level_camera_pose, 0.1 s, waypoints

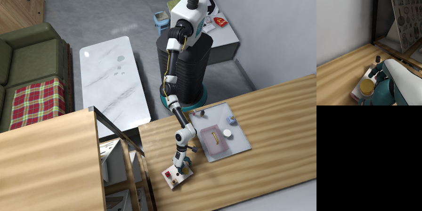R 62 1060 78, 41 82 -39, -70 1 -72, 35, tips 15 12 124, 15 81 125, 6 43 70, -10 41 60, -22 40 54. Base. Camera 1141, -9 90 43, 99 10 0
R516765269541582461430501428035t500500500i500500500m500500500r500500500l500500500 B500500500

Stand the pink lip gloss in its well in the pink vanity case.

R519762280541583462432500427023t500507500i500489500m500501505r500499506l501499505
